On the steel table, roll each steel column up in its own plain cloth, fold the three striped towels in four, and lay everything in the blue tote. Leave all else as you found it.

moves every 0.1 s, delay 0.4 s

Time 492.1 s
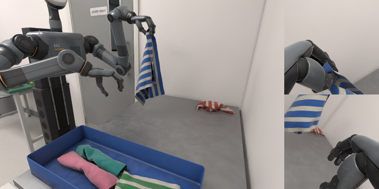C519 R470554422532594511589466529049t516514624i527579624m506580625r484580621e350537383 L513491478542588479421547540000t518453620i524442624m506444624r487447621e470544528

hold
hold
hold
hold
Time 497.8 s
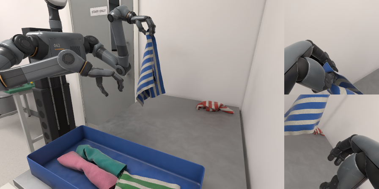C519 R470554422532594511589466529049t516514624i527579624m506580625r484580621e350537383 L513491478542588479421547540000t518453620i524442624m506444624r487447621e470544528

hold
hold
hold
hold
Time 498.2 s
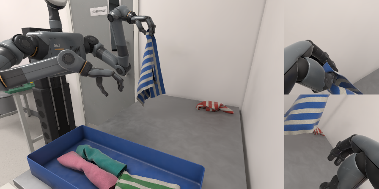C519 R470554422532594511589466529049t516514624i527579624m506580625r484580621e350537383 L513491478542588479421547540000t518453620i524442624m506444624r487447621e470544528

hold
hold
R503498502505503501500 L499500499500506500500
R507496503509505502500t501501500r500499500 L498500499501511500500
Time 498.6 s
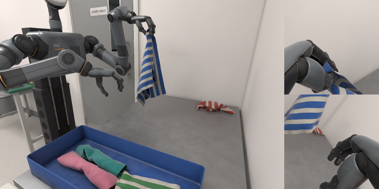C519 R470554422532594511589466529049t516514624i527579624m506580625r484580621e350537383 L513491478542588479421547540000t518453620i524442624m506444624r487447621e470544528

R508495504511506503500i500499500m500499500 L498500499501514500500
R508496504511506503500i500500501m500499500r500498500 L499500498500514501500
R508496504511506502500t500504500i500498500r500499500 L498501498500514501500
R507495504511506502500t500501500m500498500r500499500 L498500498501514500500
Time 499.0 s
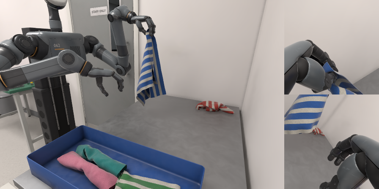C519 R470554422532594513590466526049t516514624i527579624m506580625r484580621e350538383 L513491478541588477423547543000t518453620i524442624m506444624r487447621e469544528

R507495503510507502500t500505500i500497500r500499500 L498500498501513500500
R508496503510507502500t499500500i500499500 L498500498500513500500
R508496504511506502500m500499500r500499500 L498500498500514500500e503498505
R507496504511506503500t500499500i500499500r500498500 L498500499501514501500e507496514
